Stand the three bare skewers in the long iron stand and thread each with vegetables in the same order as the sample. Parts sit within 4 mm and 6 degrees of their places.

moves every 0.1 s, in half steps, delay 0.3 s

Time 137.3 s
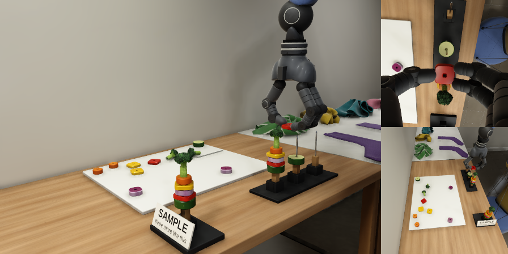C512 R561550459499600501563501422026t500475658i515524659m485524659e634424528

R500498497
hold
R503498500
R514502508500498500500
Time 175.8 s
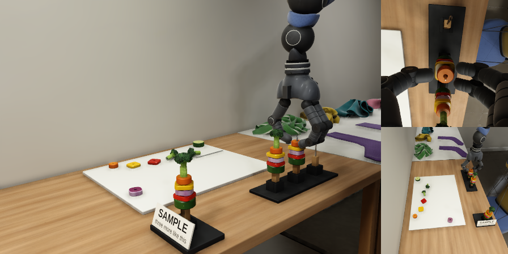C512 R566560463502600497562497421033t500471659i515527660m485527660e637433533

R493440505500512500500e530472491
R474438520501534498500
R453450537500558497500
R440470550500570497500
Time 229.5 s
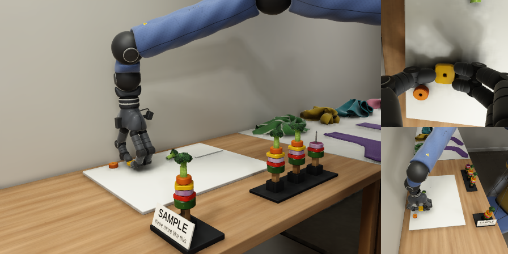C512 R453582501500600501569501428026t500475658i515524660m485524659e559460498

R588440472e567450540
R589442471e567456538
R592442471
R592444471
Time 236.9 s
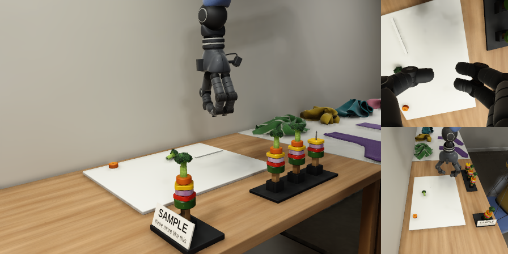C512 R513544488501600498534498406033t500471659i515527660m485527660e614427523

R404524516502516501500e419536470
R404526516502518501500e420536465
R404530516500518503500e418540461
R404530516500520503500
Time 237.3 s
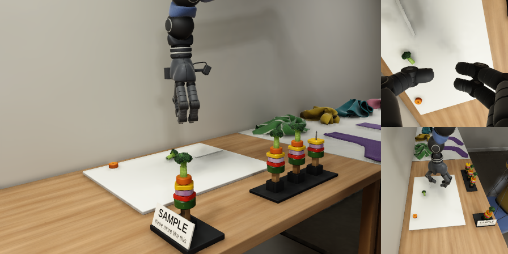C512 R491549492501600498523498403033t500471659i515527660m485527660e596432517

R404532516503520502500
R406536515503520502500
R408538514502522501500
R409542515502524501500
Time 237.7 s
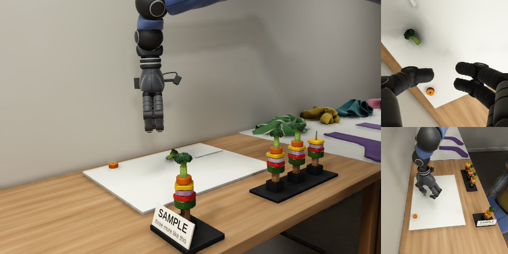C512 R469556496501600497508497400033t500471659i515527660m485527660e578439507

R413544513502526501500
R427546511502522501500
R445544508503518502500
R468536505
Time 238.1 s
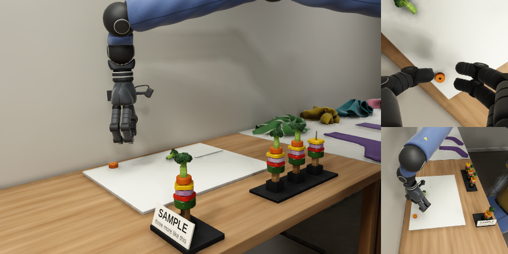C512 R448565499501600497491497400033t500471659i515527660m485527660e558452494

R490526503503504502500
hold
R504502498
hold
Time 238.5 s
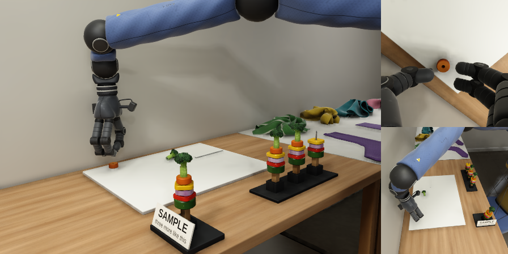C512 R437574501500600497480497402033t500471659i515527660m485527660e545466481

hold
R501514498
R502528497e491526493
R502534497e489530491
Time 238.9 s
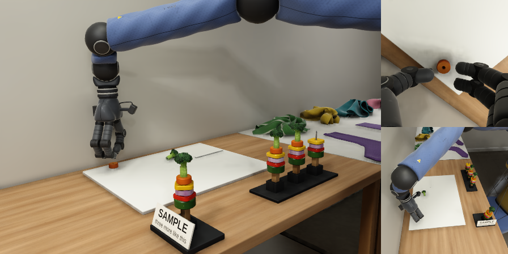C512 R437575501500600498480498402033t500471659i515527660m485527660e545467482

R502530497e489532491
R502526497e491530493
R502518497e490522490
R502506497
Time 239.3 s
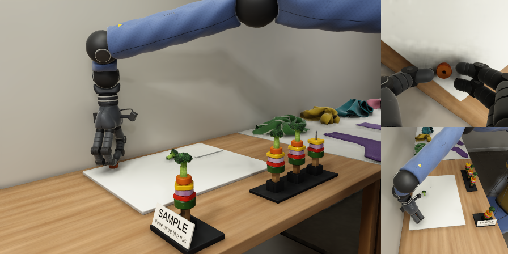C512 R437582501500600498480498402033t500471659i515527660m485527660e545470482

hold
hold
Rt500505501i500495500m500495500
hold
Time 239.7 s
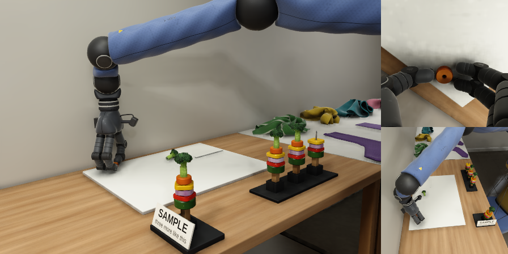C512 R437585501499600498480498402033t500472658i515527660m485527660e545472482

hold
Rt500503501i500495500m500495500
Ri500495500m500495500
hold
Rt500498500i500501500m500500499
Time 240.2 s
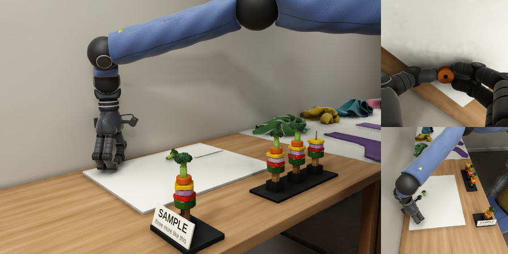C512 R437585502499600498480498402024t500476658i515522660m485523660e545472482

Rt500501499i500499499m500499499
Rt500504498i500497498m500497498
R502502497t500505498i500496498m500496498
hold
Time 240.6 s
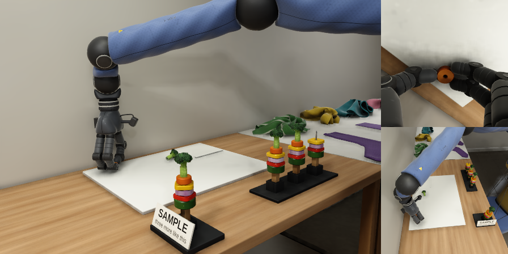C512 R437585501499600498480498402020t500477658i515519660m485520660e545472482

Rt500505499i500495499m500495499
hold
hold
R502490497
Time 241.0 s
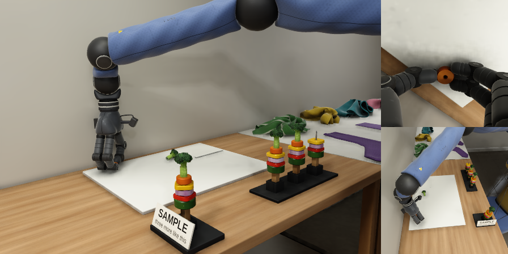C512 R437585501499600498480498402019t500478657i515519659m485520659e545472482

R505478497
R523462493500496500500t500505499i500495498m500494498
R547450486500490500500
R568442482500484500500
R581442477500480500500
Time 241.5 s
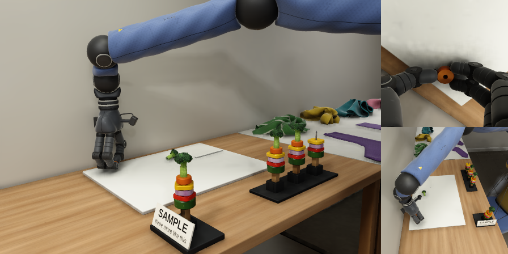C512 R437583501500600498480498402019t500478657i515519660m485519660e545470482

R588444475498478499500
R588446475498476499500e567446550
R588448475498478499500e565448544
R591450475498480496500e566452539
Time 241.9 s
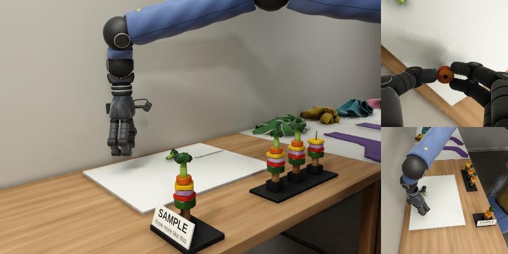C512 R451572498499600499491499400018t500478658i515519660m485519660e559456497

R593452476498480496500
R594452475498480499500
R594454475498482499500
R593456476498482496500e563468527
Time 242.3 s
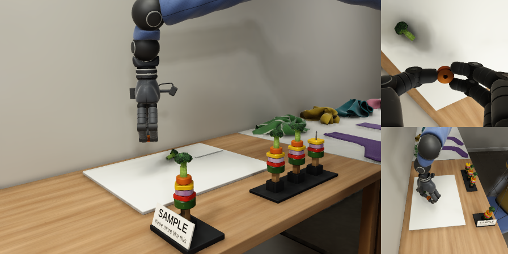C512 R470561493499600498508499400018t500478658i515519660m485519660e576443508

R593458476498482496500e565466524
R594460475500484497500
R595460476500484497500
R595462476498484496500
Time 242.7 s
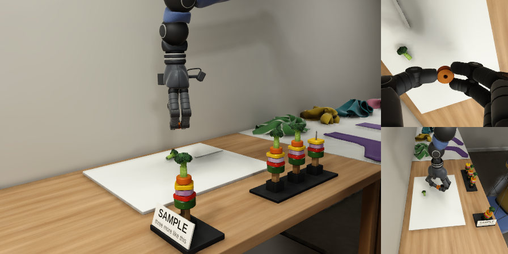C512 R491551488499600498522498402018t500478658i515519660m485519660e594434517

R595464476498484496500e571480520
R597468474498484496500e572480519
R598468473500484497500e574486520
R598472476500486497500e575490521
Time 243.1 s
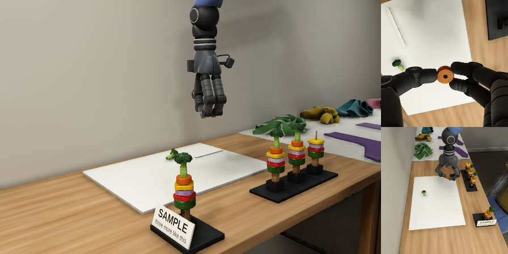C512 R512543483499600498534499406018t500478658i515519660m485519660e611428523

R600476477498486496500e576494519
R601480478498486496500e578500518
R601488478500486497500e579506519
R601494478500486497500e579504516
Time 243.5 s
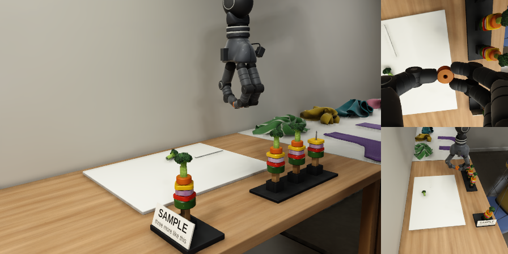C512 R533537478500600499545499411018t500478658i515519660m485519660e628424527

R600506480498486496500e578488505
R597518480498488496500e575496505
R585538486500490497500e558524517
R572556493500492497500e546540526
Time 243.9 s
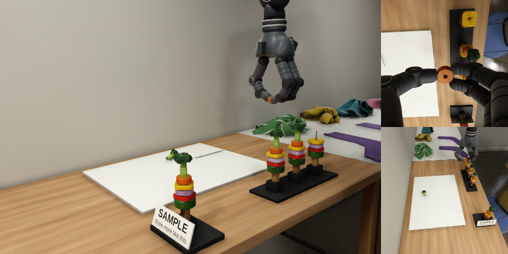C512 R556534474500600499554499416018t500478658i515519660m485519660e646423530

R547560499
R523550500498498499500
R513528500
R510510500
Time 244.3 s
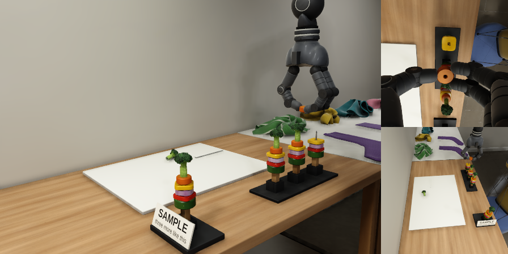C512 R575543471501600498561498421018t500478658i515519660m485519660e659426533

R506500499
hold
hold
R498498499i500494497m500493496
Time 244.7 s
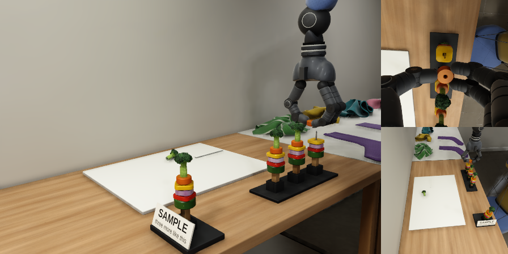C512 R579550472502600497562497421018t500478658i515519660m485519660e660431535

hold
hold
R512500507
R522504517
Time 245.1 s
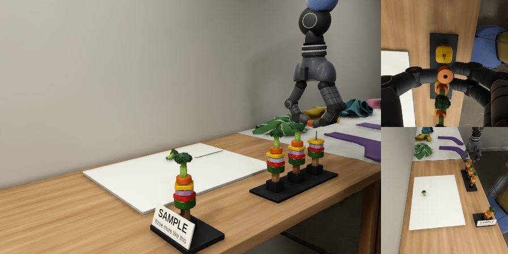C512 R579550472502600497561497421018t500478658i515519660m485519660e660432535

R520508513
R512508507e516510502
R504508501501500498500
R501508496
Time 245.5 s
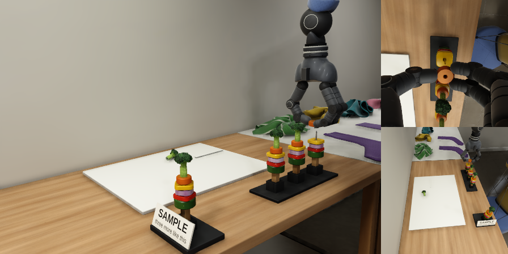C512 R581551474502600497561497421018t500478658i515518660m485519660e664434537

R501508496
R501508498
R501508498
R500510497
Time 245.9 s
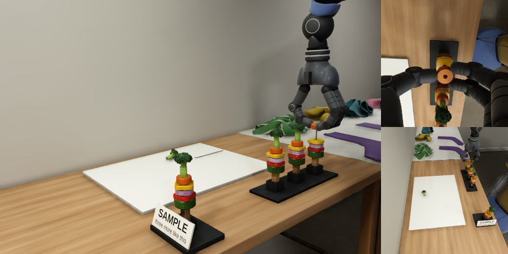C512 R582554476502600497561497421018t500478658i515518660m485519660e665435537

R501516496
R501520496
R500516497
R501510498t500504499i500496498m500495497
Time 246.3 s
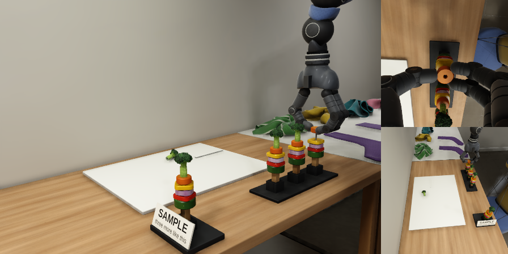C512 R583556476502600497561497421018t500478658i515518660m485519660e664436537

Rt500501499i500499499m500498499
Rt500499500i500501500m500501500
R500498497t500498500i500502500m500502500
Rt500497500i500504500m500504500
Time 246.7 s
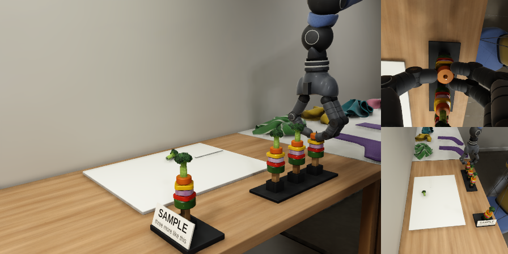C512 R582560476502600497561497421018t500478658i515519660m485519660e662438538

Rt500496500i500505500m500505500
Rt500495500i500507500m500506500
Rt500497500i500505500
hold
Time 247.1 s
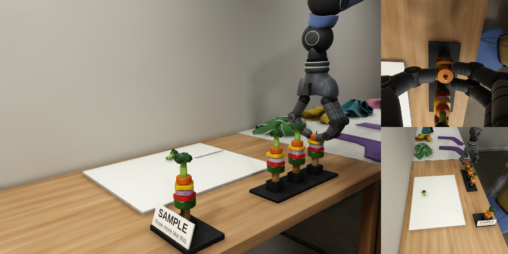C512 R583561476502600497561497421023t500475658i515521660m485521660e662439539

hold
hold
hold
R501486496
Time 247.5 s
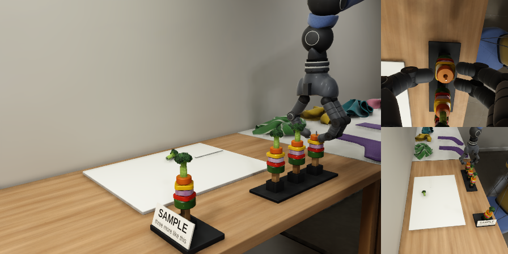C512 R582561476502600497561497421033t500471658i515527660m485527660e662439539

R500472497t500497501i500503500m500503500
R497452498t500495501i500505500m500505500e522480492
R489440501500498500500e520472488
R459440513500494500500e497472488
R428450527500490500500e469474488
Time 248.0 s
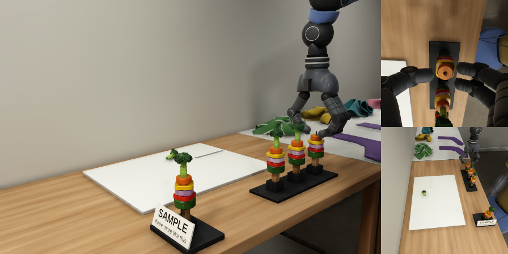C512 R582557476502600497561497421036t500470659i515528660m485528660e663437538

R409470535501486498500e445478489
R405488537501486498500e436484490
R405498537502484501500e435494492
R406502538502484501500e434500494
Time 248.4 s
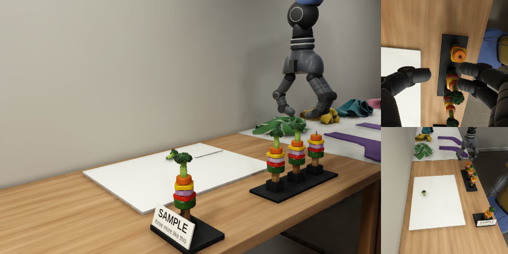C512 R571545481502600497566497425043t500466659i515532660m485532661e661430535

R408510537502484501500e431502491
R405514537502484504500e429504490
R406516538502486504500e427508489
R406520538502486501500e424512486
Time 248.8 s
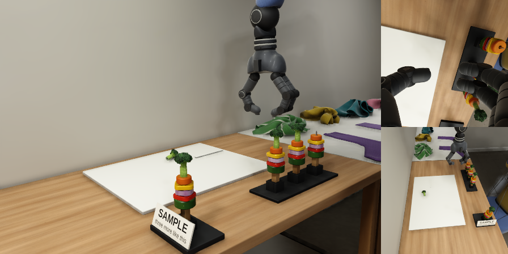C512 R549545490503600497574496433043t500466659i515532660m485532661e645427532

R408524537502484501500e423516485
R408526537502484504500e424518483
R408526537502484504500e424518481
R409530538503484502500
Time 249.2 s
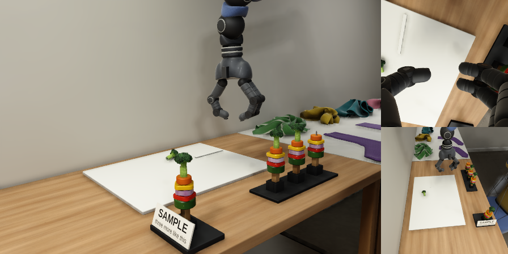C512 R528550499504600497582495443043t500466659i515532660m485532661e627427528

R409534535503484502500
R412536535502486504500e423558491
R413542536502486504500e426564490
R418548537502486501500
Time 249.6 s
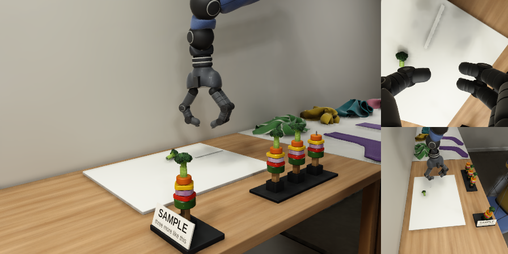C512 R507557508504600498588496453043t500466659i515532660m485532661e609431523

R429548528503490502500
R448546518503496502500
R473538509
R490528503
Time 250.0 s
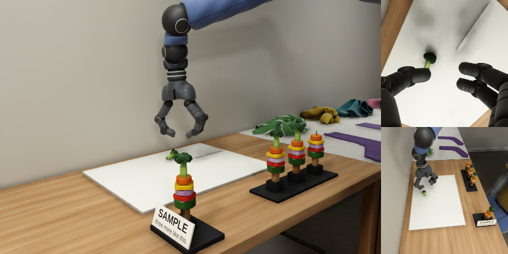C512 R488567516504600498593496463043t500466659i515532660m485532661e591441518

R498512499
hold
hold
R501498498
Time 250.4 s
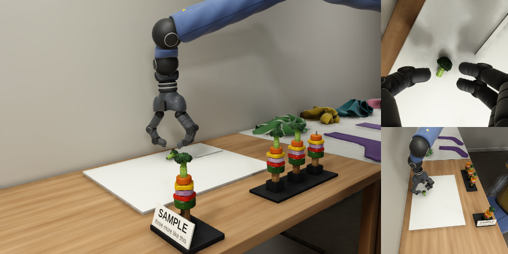C512 R482575518503600499593497464043t500466659i515532660m485532661e584448516

R501498498
hold
R501502498500498500500
R500510500500496500500e495522503
R500522500500496500500e494540511
